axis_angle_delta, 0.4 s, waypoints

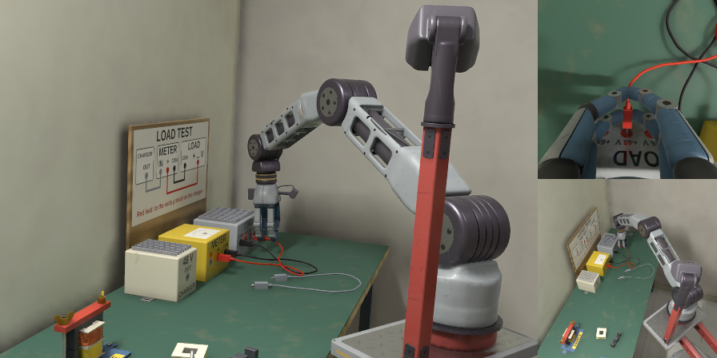R 999 -99 53, -7 -6 -100, -62 79 0, 0, tips 19 -3 147, 18 6 147, -18 11 146, -18 -12 145. Base. Camera -388 990 492, 78 -61 -16, -61 -79 6

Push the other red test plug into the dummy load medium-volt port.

position: 1.5 1.0 0.0; rotation: 0.01 0.12 0.99 0.5; thumb: 0.0 3.4 -2.5; index: 0.0 -4.6 -3.8; middle: 0.0 -4.4 -3.3; ring: 0.0 4.3 -3.1
base: 0.0 0.0 0.0
